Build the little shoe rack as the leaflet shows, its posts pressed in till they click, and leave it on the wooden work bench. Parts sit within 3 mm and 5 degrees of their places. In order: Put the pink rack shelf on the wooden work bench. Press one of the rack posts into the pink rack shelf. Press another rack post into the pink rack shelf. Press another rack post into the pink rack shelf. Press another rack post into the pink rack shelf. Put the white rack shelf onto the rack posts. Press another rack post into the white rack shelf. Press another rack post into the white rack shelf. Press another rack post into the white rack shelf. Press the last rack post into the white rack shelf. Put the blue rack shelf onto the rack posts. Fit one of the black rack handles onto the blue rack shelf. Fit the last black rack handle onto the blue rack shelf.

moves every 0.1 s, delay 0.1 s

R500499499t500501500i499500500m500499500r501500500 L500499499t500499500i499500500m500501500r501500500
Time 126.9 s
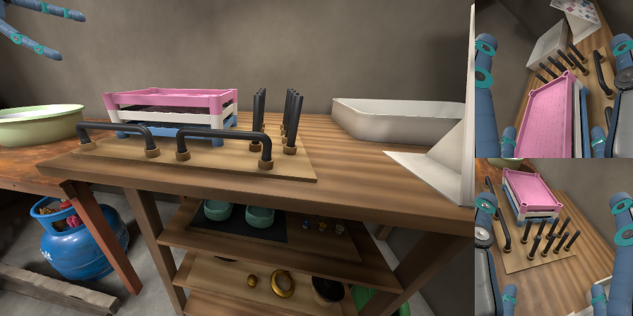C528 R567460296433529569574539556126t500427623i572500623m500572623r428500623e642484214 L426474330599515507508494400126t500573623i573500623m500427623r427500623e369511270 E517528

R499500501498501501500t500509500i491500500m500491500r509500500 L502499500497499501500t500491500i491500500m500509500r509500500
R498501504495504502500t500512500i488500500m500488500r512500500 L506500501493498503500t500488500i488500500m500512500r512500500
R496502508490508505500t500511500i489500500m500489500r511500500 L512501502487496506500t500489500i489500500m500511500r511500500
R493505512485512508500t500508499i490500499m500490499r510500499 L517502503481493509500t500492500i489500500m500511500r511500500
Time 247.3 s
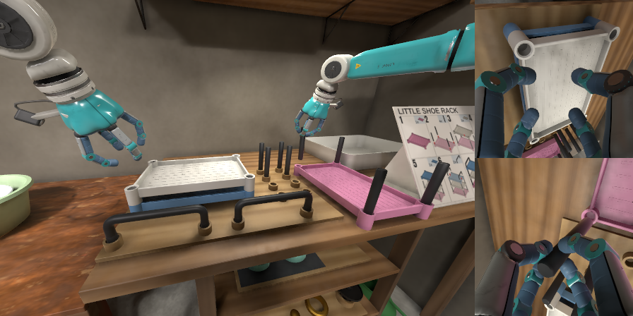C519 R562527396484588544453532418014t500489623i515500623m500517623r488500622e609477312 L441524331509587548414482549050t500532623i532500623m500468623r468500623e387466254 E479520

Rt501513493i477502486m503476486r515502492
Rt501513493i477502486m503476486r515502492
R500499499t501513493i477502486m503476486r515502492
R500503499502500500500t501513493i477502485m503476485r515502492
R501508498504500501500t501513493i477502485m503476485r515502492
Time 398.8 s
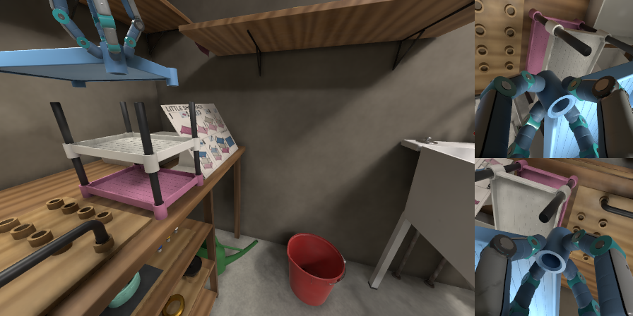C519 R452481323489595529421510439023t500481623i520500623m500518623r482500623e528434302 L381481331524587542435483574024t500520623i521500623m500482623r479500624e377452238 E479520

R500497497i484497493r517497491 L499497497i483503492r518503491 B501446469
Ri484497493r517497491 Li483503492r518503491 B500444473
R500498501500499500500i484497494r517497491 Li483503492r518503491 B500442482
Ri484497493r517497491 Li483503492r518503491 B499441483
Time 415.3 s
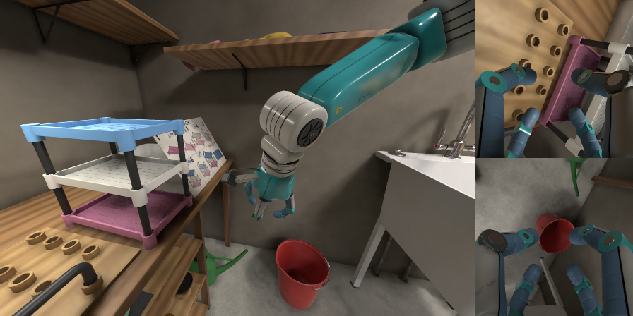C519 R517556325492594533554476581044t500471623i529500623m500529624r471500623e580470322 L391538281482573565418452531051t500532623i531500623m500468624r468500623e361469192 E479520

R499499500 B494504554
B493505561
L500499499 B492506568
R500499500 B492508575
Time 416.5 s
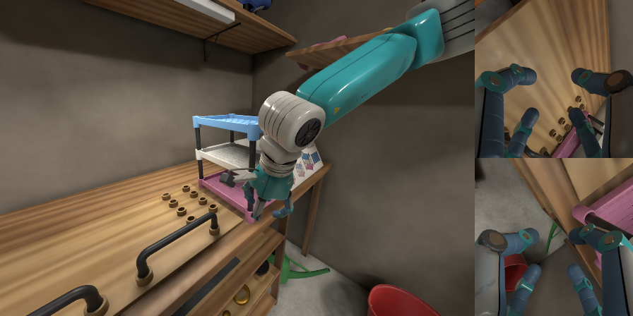C519 R516556325492594533553476581044t500471623i529500623m500529624r471500623e577470324 L391538281481573565418452530051t500532623i531500623m500468624r468500623e361469190 E479520

B490527595
B490529591
B490532582
B490535573
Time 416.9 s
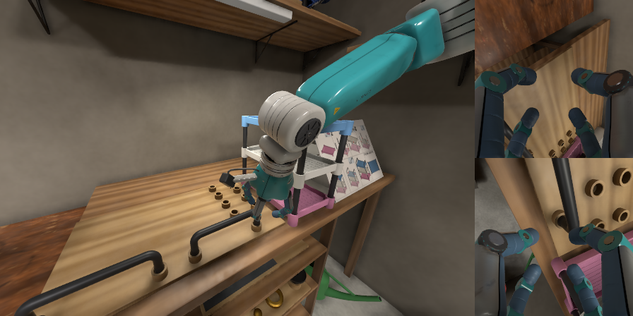C519 R516556325492594533553476581044t500471623i529500623m500529624r471500623e578470323 L391538281481573565418452530051t500532623i531500623m500468624r468500623e361469191 E479520

B490537570
B490539564
B490541558
B492542554
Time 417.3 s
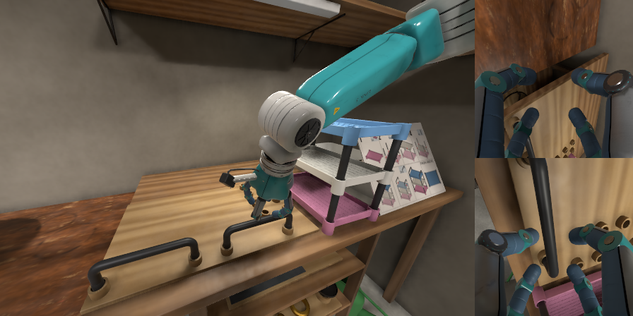C519 R516556325492594533553476581044t500471623i529500623m500529624r471500623e580470322 L391538281481573565418452530051t500532623i531500623m500468624r468500623e361469192 E479520

B493544551
L499499500 B495545542
R502499500 B497546533
hold
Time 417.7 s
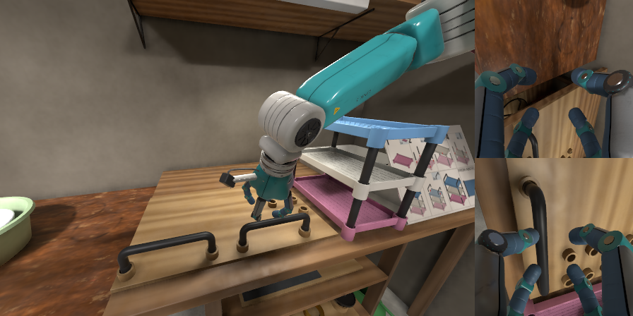C519 R516556325492594533553476581044t500471623i529500623m500529624r471500623e580470322 L391538281481573565418452531051t500532623i531500623m500468624r468500623e361469193 E479520

hold
L501499500
hold
hold
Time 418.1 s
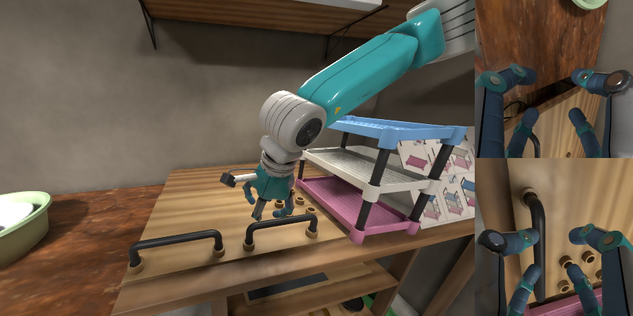C519 R516556325492594533553476581044t500471623i529500623m500529624r471500623e581470321 L391538281481573565418452530051t500532623i531500623m500468624r468500623e360469194 E479520

L500499499501501500500
R501499499501501500500
L500498499500500500500
R501499499500500500500 L500498500
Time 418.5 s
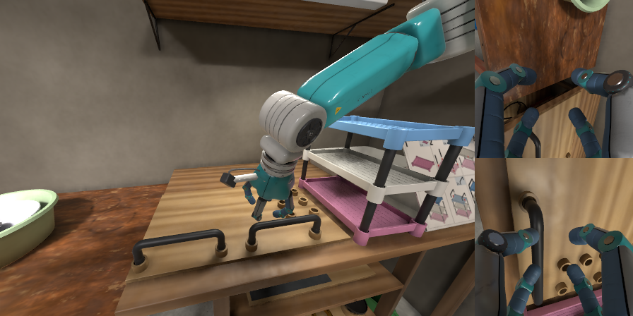C519 R516556325492594534554476581044t500471623i529500623m500529624r471500623e581470321 L391538281482573566418452531051t500532623i531500623m500468624r468500623e360469194 E479520

hold
Rt500503500i497500500m500497500r503500500 B500500500
R502505499500501500500t500505500i494500500m500494500r506500500
R502511495t500505500
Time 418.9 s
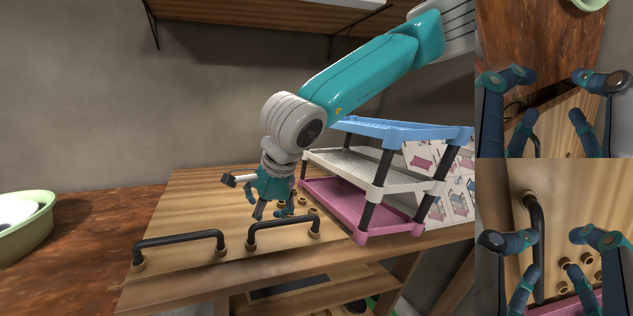C520 R516556325492594533554476581042t500473623i528500623m500528624r472500623e581470320 L391538281481573565418452531051t500532623i531500623m500468624r468500623e360469194 E479520

R509519499500503500500t500505500i494500500m500494500r506500500 L502499503500501500500
R509523501500503500500t500505500i494500500m500494500r506500500 L502500507
R505518498t500505500i494500500m500494500r506500500
R502511495t500505500i494500500m500494500r506500500 L499497494
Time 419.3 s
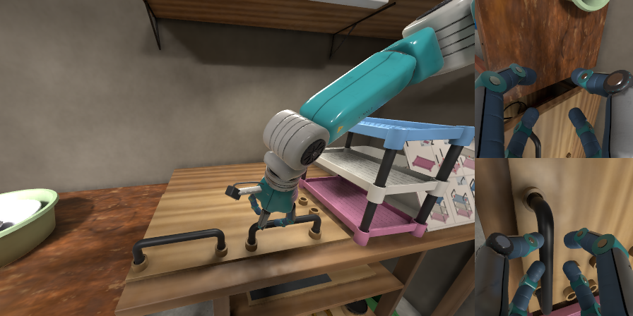C520 R519565324494594533557476579029t500479623i521500624m500521624r479500624e582476321 L392538282482573566418452532051t500532623i531500623m500468624r468500623e361469195 E479520

R500506498t500505500i494500500m500494500r506500500 L498498495
Rt500505500i499500500r506500500
R499501500t500504498i493500497m500493497r506500497 L499499499500499500500
Rt500513493i479500488m500478487r521500488
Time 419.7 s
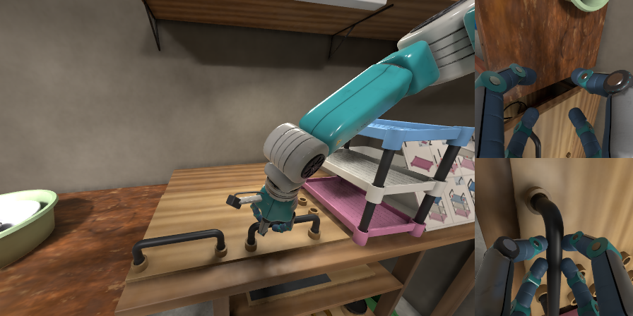C519 R519567324493594534557475579021t500483624i518500624m500518625r483500624e581478321 L391538282482573566418452531051t500532623i531500623m500468624r468500623e360469194 E479520

Rt500521486i467500477m500467476r532500477
Rt500524483i464500472m500464471r535500471
R500498499
R500494499m500464472r535500472
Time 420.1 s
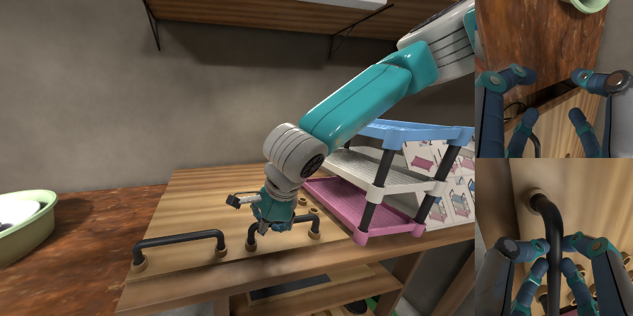C519 R519567324494594534557475578018t500486622i517500623m500517624r484500623e581478321 L391538281481573566418452530051t500532623i531500623m500468624r468500623e360469194 E479520

R500487499t500521486i466500475m500466474r534500474
R500481499t500516491i473500483m500473482r527500482
R500477499
R500476499
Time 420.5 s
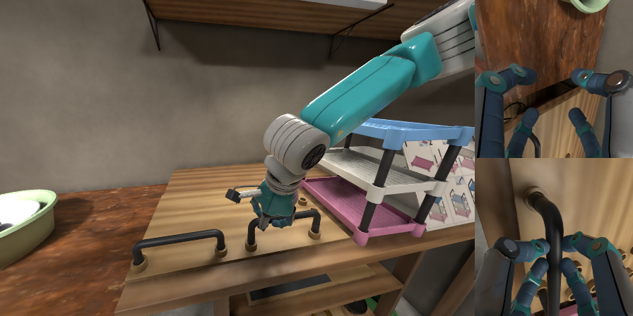C519 R519562324494594534557476579018t500486622i517500623m500517624r484500623e582473321 L391538281481573566418452531051t500532623i531500623m500468624r468500623e360469194 E479520

R500483500
hold
hold
R500498499
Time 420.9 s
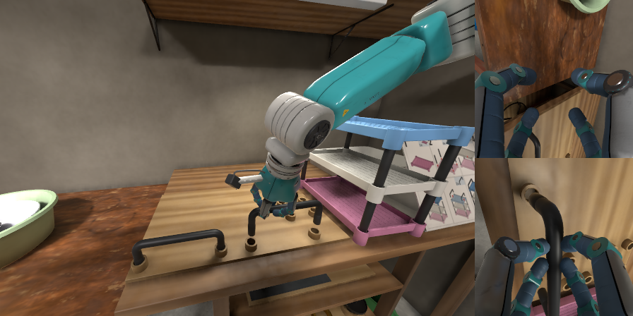C519 R519556324493594534557476579018t500486622i517500623m500517624r484500623e583471321 L391538281481573566418452531051t500532623i531500623m500468624r468500623e360469194 E479520

hold
R500492499
R500483500e502487499
R500470500e503478497
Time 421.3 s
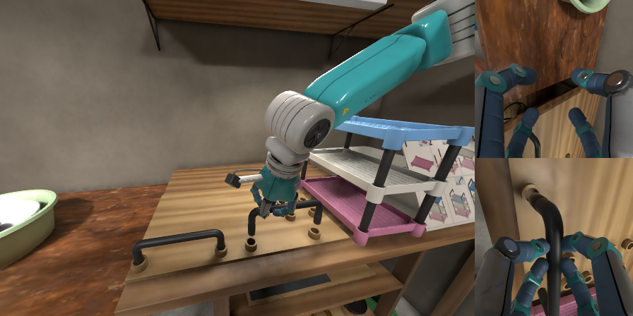C519 R519554324494594534557476579018t500486622i517500623m500517624r484500623e583468321 L391538281481573566418452531051t500532623i531500623m500468624r468500623e360469194 E479520

R500458499e506470495
R501447498500501500500
R501439499
R501436498
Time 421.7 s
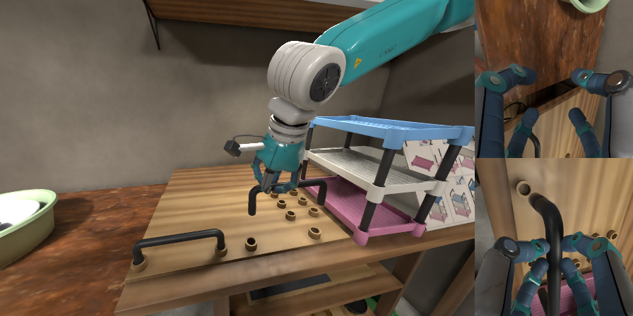C519 R519536324494594534557475578018t500486622i517500623m500517624r484500623e587454318 L391538281481573566418452531051t500532623i531500623m500468624r468500623e360469194 E479520

R500435499499500500500
R501438499t500518489i470500480m500470479r530500479e510466484
R502443501t500520486i467500476m500467475r532500475
R505451506t500522485i464500473m500464472r535500472
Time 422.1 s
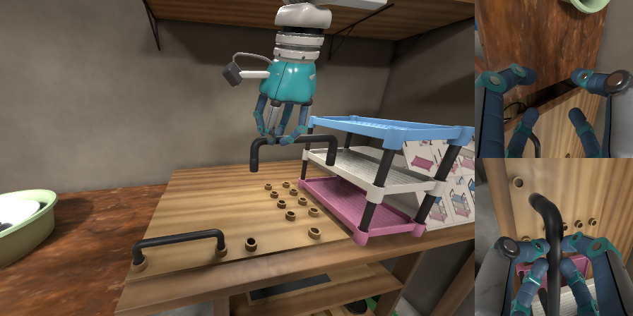C519 R519509324493594534557476579018t500486622i517500623m500517624r484500623e592440311 L391538281481573566418452531051t500532623i531500623m500468624r468500623e360469194 E479520

R510461511
R517471519500501500500t500519488i469500479m500469478r530500478
R523479527t500516491i473500483m500473482r527500483
R530486536500501500500
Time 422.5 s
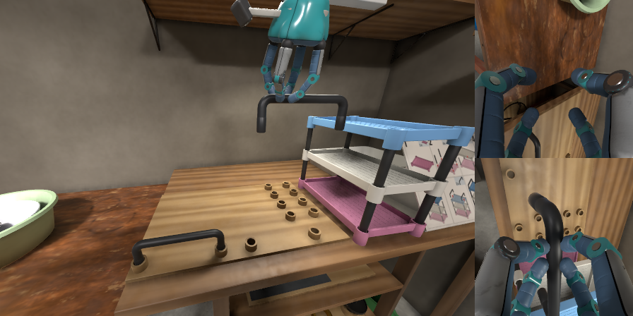C519 R525494331494594534558476578018t500486622i517500623m500517624r484500623e600438306 L391538281481573566418452531051t500532623i531500623m500468624r468500623e360469194 E479520

R536491543499501500500
R539492547
R539493547500501500500e516505492
R540493547 L500499499
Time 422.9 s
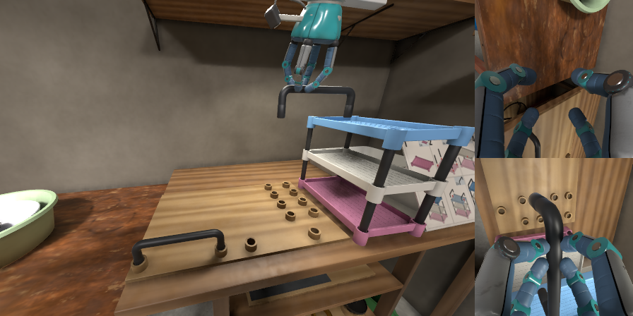C519 R540490350494594533559476578018t500486622i517500623m500517624r484500623e609441303 L391538281481573566418452531051t500532623i531500623m500468624r468500623e360469194 E479520

R540492548501502499500
R539493547
R538493547500501500500t500517490i471500481m500471481r528500481
R539493547t500516490i473500482m500473482r527500482
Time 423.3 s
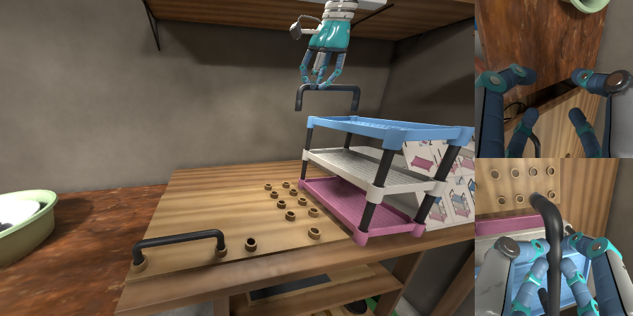C519 R557488371495594534560476576018t500486622i517500623m500517624r484500623e610444303 L391538281481573566418452531051t500532623i531500623m500468624r468500623e360469194 E479520

R538492547t500518489i470500479m500470479r530500479
R536493544501501500500t500520487i467500476m500467475r532500476
R534495541t500522484i464500472m500464471r535500472
R528500534
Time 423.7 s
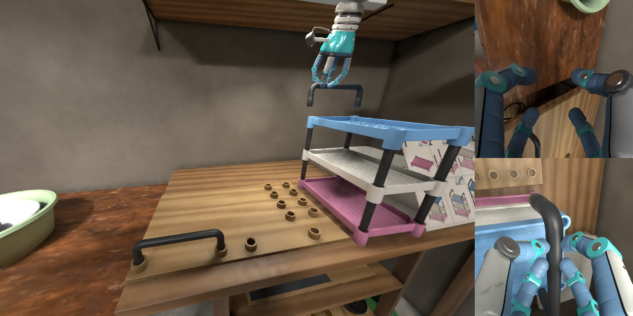C519 R573486391495594534561476575018t500486622i517500623m500517624r484500623e603447309 L391538281481573566418452531051t500532623i531500623m500468624r468500623e360469194 E479520

R522505526t500522485m500464472
R514509515t500521486i466500474m500466473r534500474
R507510507500500500500t500516491i473500483m500473482r527500483
R503507502
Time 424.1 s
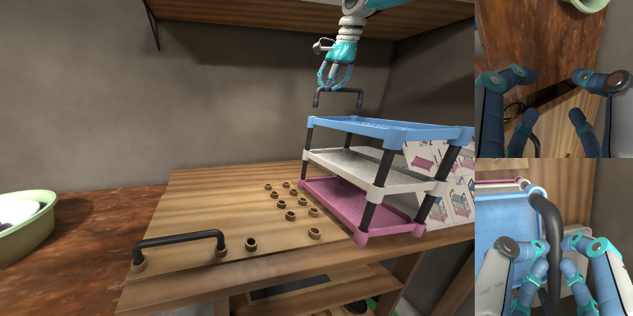C519 R581489401496594534561476575018t500486622i517500623m500517624r484500623e598451313 L391538281481573566418452531051t500532623i531500623m500468624r468500623e360469194 E479520

hold
hold
hold
hold
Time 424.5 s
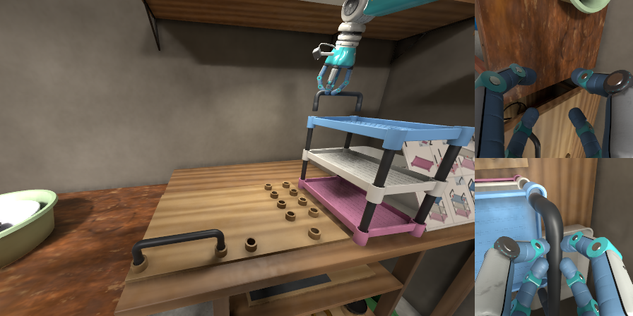C519 R581491401495594534561476575018t500486622i517500623m500517624r484500623e598451313 L391538281481573566418452531051t500532623i531500623m500468624r468500623e360469194 E479520

R498501501503500500500
R497504502504500499500
R498506501503500499500
R499505500
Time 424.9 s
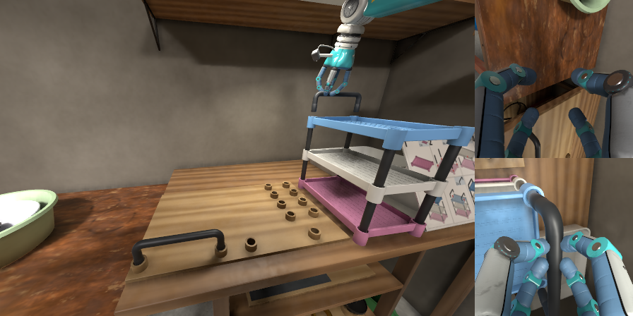C519 R581492402496593537561473575018t500486622i517500623m500517624r484500623e599452313 L391538281481573566418452531051t500532623i531500623m500468624r468500623e360469194 E479520

R500505500e501499499
R501506499
R500507499
R500510499
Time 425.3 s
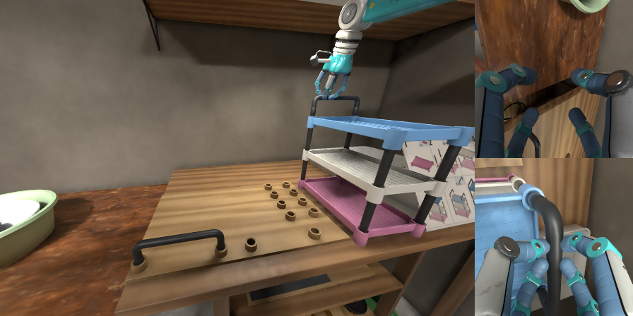C519 R580495402496593538561472574018t500486622i517500623m500517624r484500623e600452313 L391538281481573566418452531051t500532623i531500623m500468624r468500623e360469194 E479520

R501511499
R501511499
R500506499t500518489i470500479m500470479r530500479
Rt500520486i467500476m500467475r532500475
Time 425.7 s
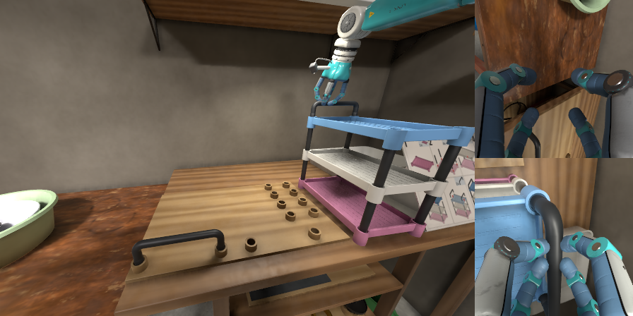C519 R581500402496592538561472574018t500485622i517500623m500517624r484500623e601454312 L391538281481573566418452531051t500532623i531500623m500468624r468500623e360469194 E479520

Rt500523485i465500473m500464472r535500472
hold
Rt500522485m500465472r534500473
R500498500t500514490i474500482m500474481r525500482
